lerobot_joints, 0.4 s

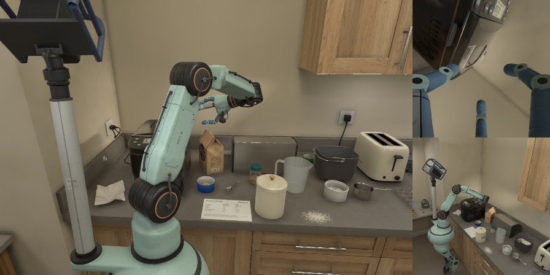R joints 39 19 90 62 103 -127, 454 -92 386, 24 89 -39, 0 40 92, 81, tips 0 -48 147, 42 24 147, -42 24 146. Torso joints 313. Base. Camera -640 -207 699, 93 7 -37, 8 -100 -1
{"j1.pos": 39.4, "j2.pos": 19.0, "j3.pos": 89.8, "j4.pos": 61.6, "j5.pos": 102.7, "j6.pos": -127.5, "grip.pos": 57, "thumb_x.pos": 0.0, "thumb_y.pos": -48.4, "thumb_z.pos": 146.6, "index_x.pos": 41.8, "index_y.pos": 24.1, "index_z.pos": 146.7, "middle_x.pos": -41.5, "middle_y.pos": 24.2, "middle_z.pos": 146.4, "t1.pos": 313.0, "forward.pos": 0.0, "left.pos": 0.0, "turn_left.pos": 0.0}

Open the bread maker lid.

{"j1.pos": 37.9, "j2.pos": 22.2, "j3.pos": 98.0, "j4.pos": 60.4, "j5.pos": 95.6, "j6.pos": -137.0, "grip.pos": 57, "thumb_x.pos": 0.0, "thumb_y.pos": -48.6, "thumb_z.pos": 146.6, "index_x.pos": 41.9, "index_y.pos": 24.8, "index_z.pos": 146.8, "middle_x.pos": -42.1, "middle_y.pos": 24.8, "middle_z.pos": 146.5, "t1.pos": 313.0, "forward.pos": 0.0, "left.pos": 0.1, "turn_left.pos": 0.0}
